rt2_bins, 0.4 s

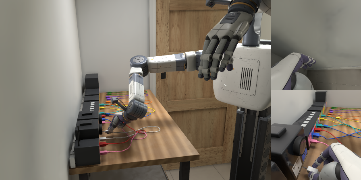R 566 -403 41, 50 -35 -79, -57 -82 0, 2, tips 16 34 124, 16 57 125, 6 45 63, -10 43 56, -22 42 51. L 602 170 433, 0 0 -100, -100 0 0, 96, tips 15 12 123, 21 -106 124, 4 -106 125, -13 -107 122, -28 -104 102. Base. Camera 1104 463 551, -61 -74 -29, -77 64 -2

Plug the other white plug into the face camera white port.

0 134 124 127 126 128 146 254 128 128 128 128 128 128 128 128 128 128 128 128 128 128 128 128 128 128 128 128 128 0 128 128 128 128 128 128 128 128 128 128 128 128 128 128 128 128 128 128
